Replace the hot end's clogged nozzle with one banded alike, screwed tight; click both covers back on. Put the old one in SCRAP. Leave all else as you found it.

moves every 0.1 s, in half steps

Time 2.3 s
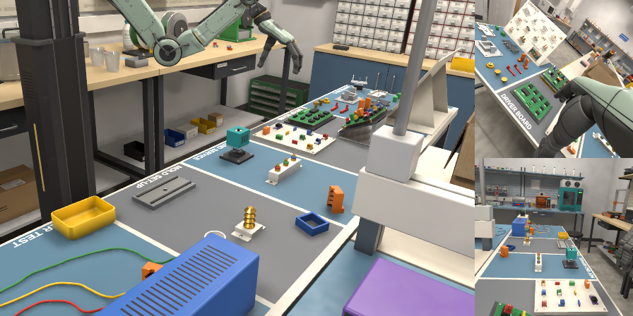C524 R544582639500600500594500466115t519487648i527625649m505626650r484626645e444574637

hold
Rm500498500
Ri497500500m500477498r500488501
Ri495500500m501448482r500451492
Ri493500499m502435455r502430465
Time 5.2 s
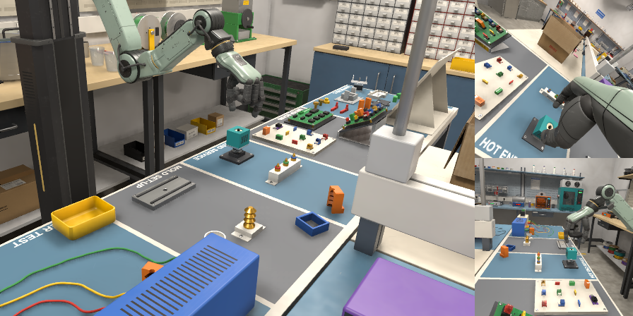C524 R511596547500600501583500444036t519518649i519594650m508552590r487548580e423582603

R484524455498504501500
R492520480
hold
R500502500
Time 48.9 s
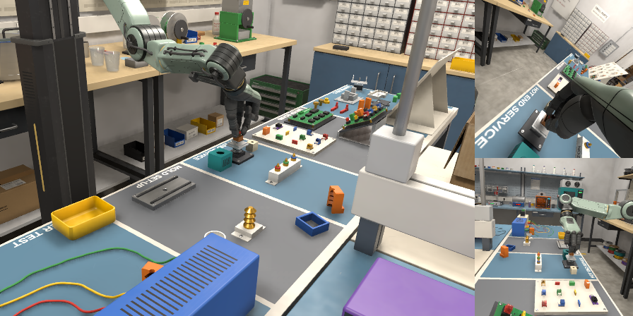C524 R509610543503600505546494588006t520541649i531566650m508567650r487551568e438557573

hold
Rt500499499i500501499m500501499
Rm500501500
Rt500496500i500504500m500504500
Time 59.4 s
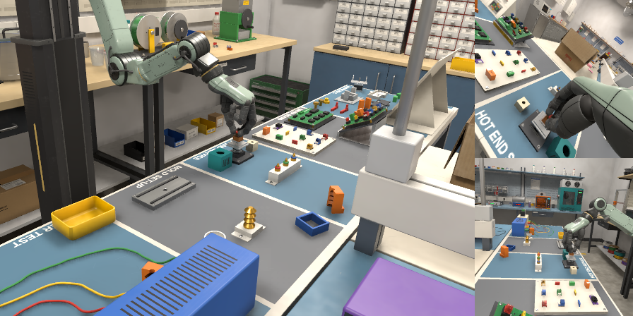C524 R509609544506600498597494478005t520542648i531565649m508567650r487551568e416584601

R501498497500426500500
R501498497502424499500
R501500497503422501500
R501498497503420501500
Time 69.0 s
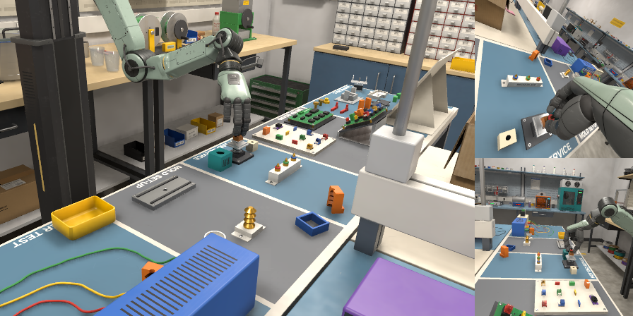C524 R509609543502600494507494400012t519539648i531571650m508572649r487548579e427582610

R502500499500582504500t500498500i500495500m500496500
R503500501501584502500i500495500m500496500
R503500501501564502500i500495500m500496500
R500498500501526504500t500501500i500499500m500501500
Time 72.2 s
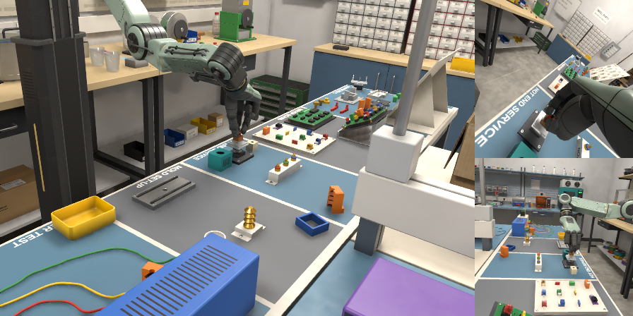C524 R509609543503600506545494589009t521540648i531567649m509568649r487552567e439556572

Rt500497500i500503500m500504500
Rt500496500i500504500m500505500
Rt500497500i500503500m500503500
R500500500500504500500t500499500i500503500m500503500r500499503
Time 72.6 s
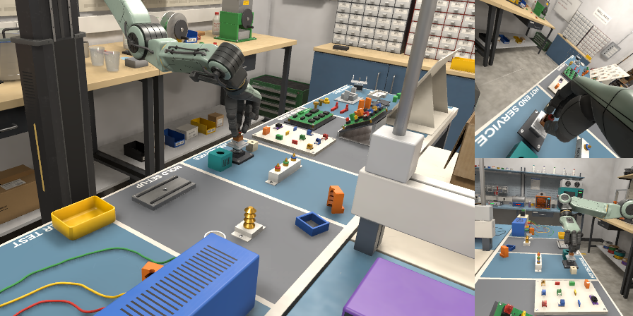C524 R509609543503600506545494589017t521536648i531571649m509573649r487552567e439556572

R500500500500526500500t499500500i500504500m500503500r500498506
R498500501500550500500t499501501i500504501m500503501r500499506
R497500503500560500500t499500501i500504501r500499507
R499500503500566500500r500499506
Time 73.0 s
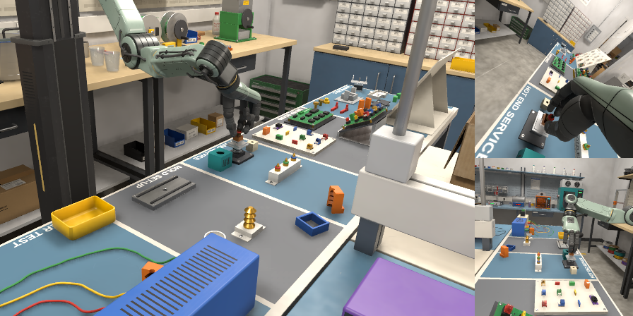C524 R509609543504600504571494571020t520536649i531575650m509576650r487550574e431566578

R499500503500572500500r500498505
R499502503499576498500r500499503
R501502502499578498500
R501500502500576500500r500500501
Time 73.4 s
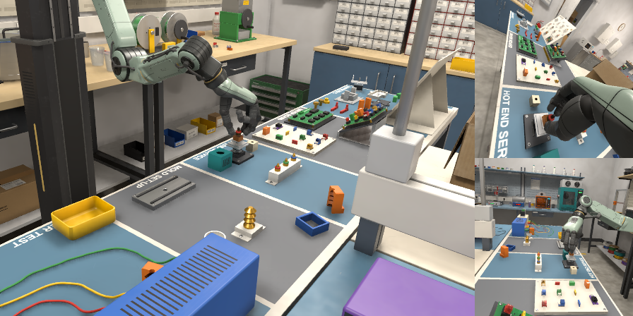C524 R509609543506600502598494521021t520536649i531576650m509576650r487549579e421578591

R501500502500574500500
R501502502498572501500
R501502502498570501500
R501500502498570501500
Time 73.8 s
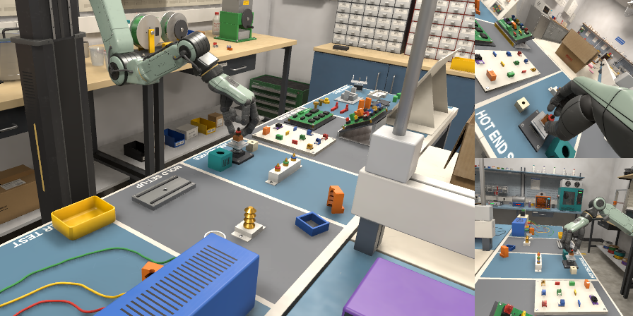C524 R509609543506600499594494466021t520536649i531576650m509576650r487549580e415585603

R501500502498568501500
R501502502498566501500
R503502501498548501500
R502502499498522501500
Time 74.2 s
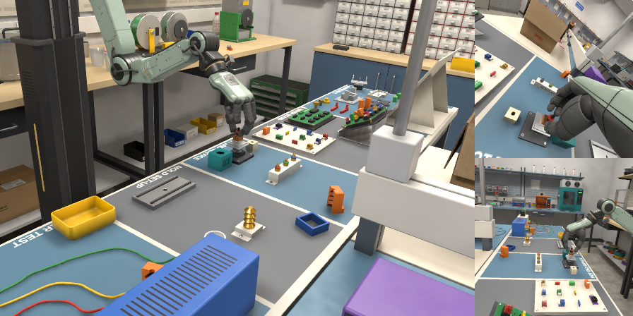C524 R509609543505600495568493427021t520536649i531576650m509576650r487549580e416586609

hold
R500500500t500501500i500499500m500499500
Rt500505500i500495500m500496500
Rt500506500i500494500m500495500
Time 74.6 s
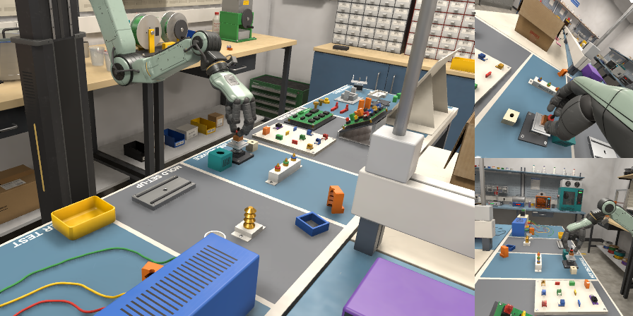C524 R509609543504600495567493426019t520537649i531575650m509575650r487549580e416586609

Rt500506500i500494500m500495500
Rt500501500i500494500m500494500
Ri500494500m500494500
Ri499494500m500494500
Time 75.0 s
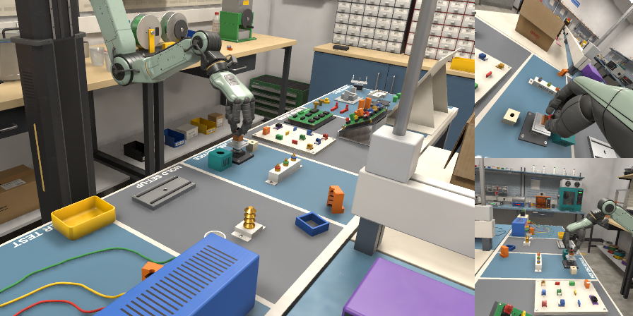C524 R509609543504600495567493426009t520540649i531567651m509568650r487549580e416586609

Rt500504499i499498499m499499499
Rt501510497i499497498m499498498r500500499
Rt501516495i499496497m499496497r500500496
Rt501513496i499496498m500496498
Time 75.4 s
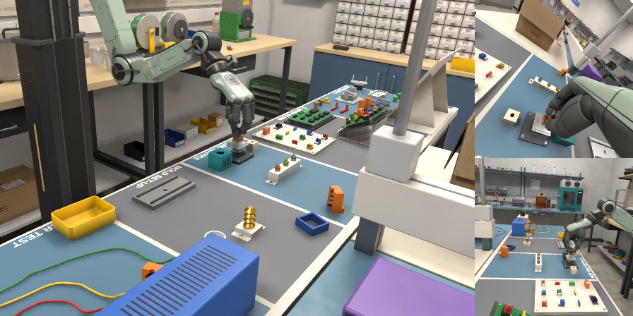C524 R509609543504600495567494426006t520541649i531566650m508567650r487549578e416586609

R500500500500498500500t501511497r500500496
R499500498500494500500r500500497
R499500498500476500500r500500497
R499500498500450500500r500500497
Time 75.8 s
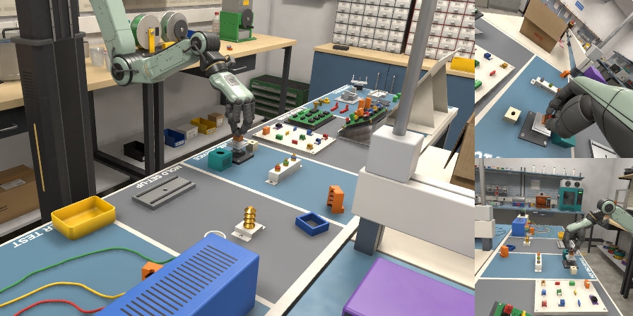C524 R509609543504600495573494432006t520542649i531566650m508567649r487549574e415586608

R499498498502436499500t500513496i499494498m500495498r500501497
R501498497502430499500t500514496i499493498r500501497
R501498497500428500500r500501497
R501498497500428500500r500501497
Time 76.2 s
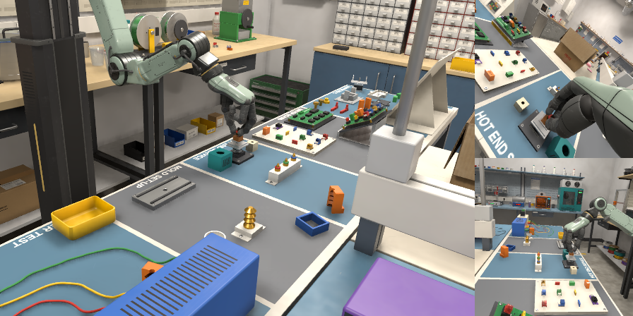C524 R509609543506600498598494483005t520542649i531566650m509567650r487550569e417583598

R501498497502426499500
R501498497502422499500
R502498499502420499500r500501499
R502496499502420499500
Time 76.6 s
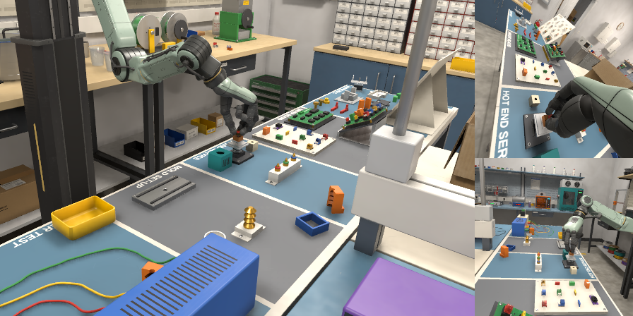C524 R509609543506600502594494534005t520542649i531566650m509567650r487551568e423576588

R502496499500420500500
R502496499501426502500
R502496499501432502500
R502496499502436499500
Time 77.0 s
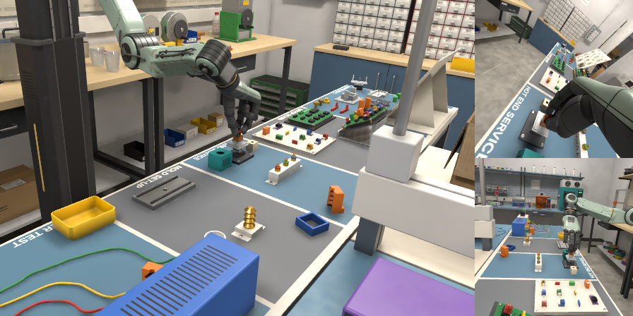C524 R509608543504600504561494579005t519542649i531566650m509567650r487551567e434562576

R501496502502458499500m499494497
R501498502501484502500
Rt501512496i498494498
Rt501509497i498496498m500496498
